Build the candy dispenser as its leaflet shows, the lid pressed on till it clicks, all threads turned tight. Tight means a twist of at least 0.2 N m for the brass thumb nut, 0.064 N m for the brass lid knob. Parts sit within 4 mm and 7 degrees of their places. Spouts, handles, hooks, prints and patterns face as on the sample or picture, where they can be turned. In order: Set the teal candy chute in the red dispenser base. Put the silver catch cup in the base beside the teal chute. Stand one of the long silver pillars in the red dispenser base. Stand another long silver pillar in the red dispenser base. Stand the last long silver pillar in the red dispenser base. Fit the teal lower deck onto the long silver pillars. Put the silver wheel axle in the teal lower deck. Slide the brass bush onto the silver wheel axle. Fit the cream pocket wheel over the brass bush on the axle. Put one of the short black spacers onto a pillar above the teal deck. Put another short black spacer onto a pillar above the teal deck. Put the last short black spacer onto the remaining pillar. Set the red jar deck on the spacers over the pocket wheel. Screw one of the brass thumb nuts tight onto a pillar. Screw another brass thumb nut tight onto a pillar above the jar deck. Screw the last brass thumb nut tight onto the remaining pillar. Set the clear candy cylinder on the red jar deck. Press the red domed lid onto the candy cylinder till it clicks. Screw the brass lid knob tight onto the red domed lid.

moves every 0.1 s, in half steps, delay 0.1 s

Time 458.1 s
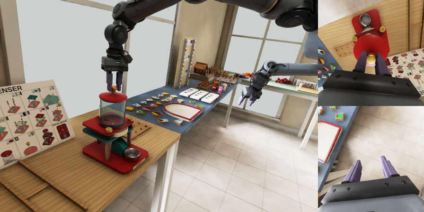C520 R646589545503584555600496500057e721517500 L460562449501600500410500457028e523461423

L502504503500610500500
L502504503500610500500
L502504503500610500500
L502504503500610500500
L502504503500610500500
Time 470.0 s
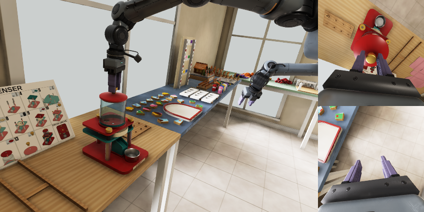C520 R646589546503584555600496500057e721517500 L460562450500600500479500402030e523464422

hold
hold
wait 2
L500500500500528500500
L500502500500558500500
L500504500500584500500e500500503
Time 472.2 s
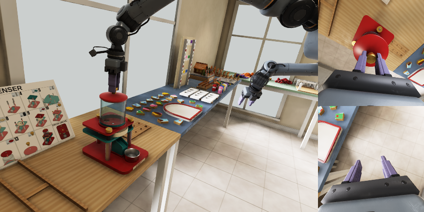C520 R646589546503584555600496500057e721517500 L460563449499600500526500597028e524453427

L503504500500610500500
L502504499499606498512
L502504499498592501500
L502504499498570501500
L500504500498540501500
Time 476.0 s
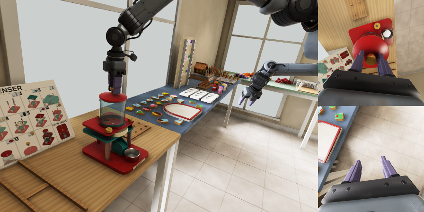C520 R646589546503584555600496500057e721518500 L460564450500600500557500418040e525447439

L502496499
hold
hold
hold
L500498500500472500500
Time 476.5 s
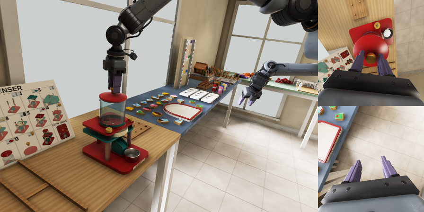C520 R646589546503584555600496500057e721518500 L460563449500600501557501418040e525446439

L500498500500444500500
L500498500500436500500
L500500500500440500472
L498500501500462500500
hold
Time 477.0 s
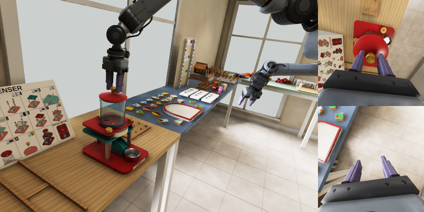C520 R646589546503584555600496500057e721518500 L460563450500600500588501453040e525446436

L500500500500498500500
hold
hold
hold
hold
L500502500500512500500
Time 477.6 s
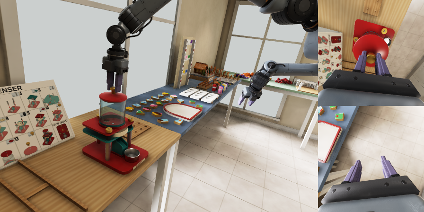C520 R646589546503584555600496500057e721518500 L460563450500600500589500455028e525446436

L500504500500526500500
L500508500500538500500
L500510500500546500500
L501510502500548500500
L501510502500548500500
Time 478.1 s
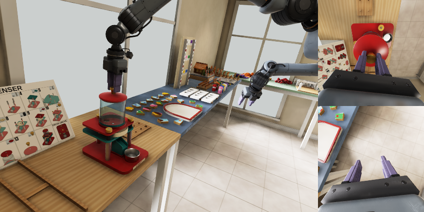C520 R646589546503584555600496500057e721518500 L460563449500600500572500431028e525446438

L500500500500482500500
hold
hold
hold
hold
L499498498500500500516
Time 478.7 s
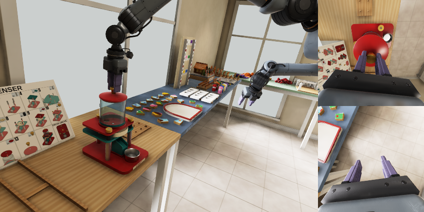C520 R646589546503584555600496500057e721518500 L460563450500600500575500433028e525446438

L500496500
L500496500
L500496500
hold
hold
hold
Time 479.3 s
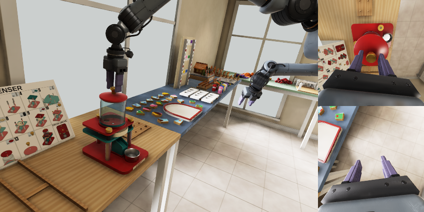C520 R646589546503584555600496500057e721518500 L460562449500600500575500433044e525445438

hold
L500492500500500500516
L500480500
L500460500
L507446500
L538448496
L572460493
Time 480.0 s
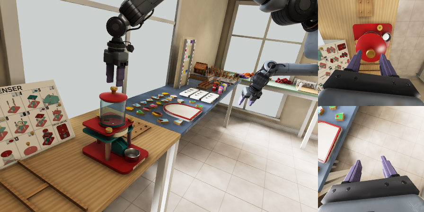C520 R646589546503584555600496500057e721518500 L461554449500600500575500433060e527439438

L591476491
L594488491e534438482
L584494491e529452483
L567496492e523464487
L545496493
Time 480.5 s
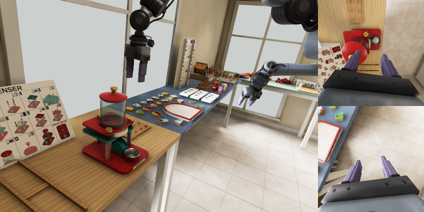C520 R646589546503584555600496500057e721518500 L483548447500600501575501433060e536420434

L528498497
L513500500
hold
L500500500
hold
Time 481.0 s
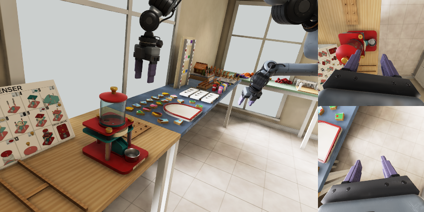C520 R646589546503584555600496500057e721518500 L490547446500600500575500433060e539417433

hold
hold
hold
hold
hold
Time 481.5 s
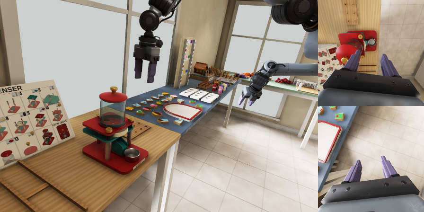C520 R646589546503584555600496500057e721518500 L490547446500600500575500433060e539417433

hold
hold
hold
hold
hold
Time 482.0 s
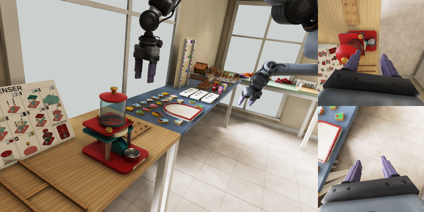C520 R646589546503584555600496500057e721518500 L490547446500600500575500433060e539417433

done
